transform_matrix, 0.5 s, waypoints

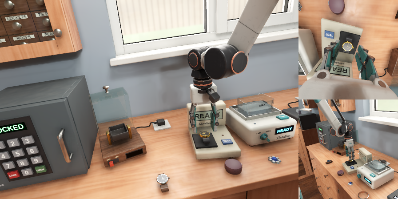R 605 173 110, 1 0 -100, 20 98 0, 59. Camera 19 419 480, 93 -9 -37, -14 -98 -13
matrix: -0.979 0.203 0.006 0.605 0.203 0.979 -0.001 0.173 -0.006 0.000 -1.000 0.110; gripper: 0.059

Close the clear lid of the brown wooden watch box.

matrix: -0.986 0.108 0.125 0.643 0.109 0.994 0.002 0.232 -0.124 0.016 -0.992 0.187
